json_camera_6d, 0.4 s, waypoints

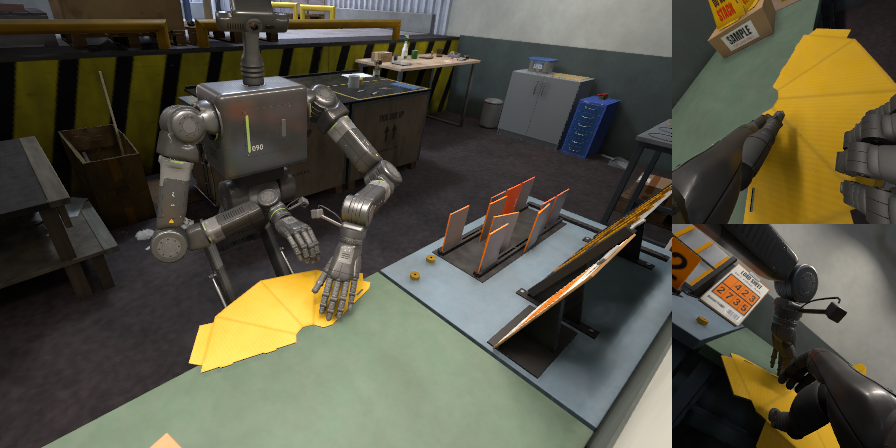R -71 96 1021, 35 94 -3, 47 -21 -86, 35, tips 15 22 124, 21 72 125, 4 72 125, -12 73 122, -27 75 109. L -4 171 974, -11 73 67, 23 -64 73, 29, tips 55 -104 74, 27 -143 97, 6 -153 103, -18 -145 97, -39 -118 91. Base. Camera 1487, 3 -85 -53
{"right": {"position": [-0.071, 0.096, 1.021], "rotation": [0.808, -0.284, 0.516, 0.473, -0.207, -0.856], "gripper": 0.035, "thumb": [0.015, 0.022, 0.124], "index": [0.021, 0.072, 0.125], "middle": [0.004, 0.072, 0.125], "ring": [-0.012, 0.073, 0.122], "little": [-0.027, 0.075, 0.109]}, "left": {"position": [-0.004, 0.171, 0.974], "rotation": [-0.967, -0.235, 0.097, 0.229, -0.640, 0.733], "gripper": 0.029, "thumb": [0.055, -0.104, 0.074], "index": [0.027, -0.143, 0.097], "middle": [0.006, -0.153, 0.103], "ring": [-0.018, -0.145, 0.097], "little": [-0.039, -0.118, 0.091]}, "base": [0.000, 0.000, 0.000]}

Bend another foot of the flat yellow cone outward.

{"right": {"position": [0.008, 0.090, 1.041], "rotation": [0.880, -0.226, 0.418, 0.402, -0.118, -0.908], "gripper": 0.035, "thumb": [0.015, 0.022, 0.124], "index": [0.021, 0.072, 0.125], "middle": [0.004, 0.073, 0.125], "ring": [-0.012, 0.072, 0.122], "little": [-0.027, 0.075, 0.109]}, "left": {"position": [-0.022, 0.147, 1.003], "rotation": [-0.969, -0.226, 0.098, 0.243, -0.808, 0.536], "gripper": 0.014, "thumb": [0.055, -0.104, 0.075], "index": [0.027, -0.143, 0.097], "middle": [0.005, -0.132, 0.120], "ring": [-0.018, -0.145, 0.097], "little": [-0.040, -0.123, 0.085]}, "base": [0.000, 0.000, 0.000]}
